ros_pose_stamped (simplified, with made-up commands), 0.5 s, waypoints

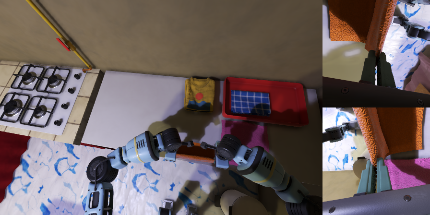R 492 -129 86, -24 0 -97, 97 0 -24, 5. L 490 94 86, -23 0 -97, -97 -1 23, 5. Base. Camera 450 56 898, 33 15 -93, 15 -98 -11
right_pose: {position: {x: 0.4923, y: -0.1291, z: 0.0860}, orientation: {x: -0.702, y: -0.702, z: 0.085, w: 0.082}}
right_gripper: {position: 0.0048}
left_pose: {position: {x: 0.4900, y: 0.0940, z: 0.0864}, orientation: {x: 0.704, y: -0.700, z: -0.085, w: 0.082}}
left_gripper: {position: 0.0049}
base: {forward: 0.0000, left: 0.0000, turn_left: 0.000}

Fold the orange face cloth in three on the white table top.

right_pose: {position: {x: 0.5185, y: -0.1292, z: 0.0773}, orientation: {x: -0.691, y: -0.690, z: 0.158, w: 0.149}}
right_gripper: {position: 0.0043}
left_pose: {position: {x: 0.5129, y: 0.0950, z: 0.0779}, orientation: {x: 0.691, y: -0.688, z: -0.157, w: 0.154}}
left_gripper: {position: 0.0033}
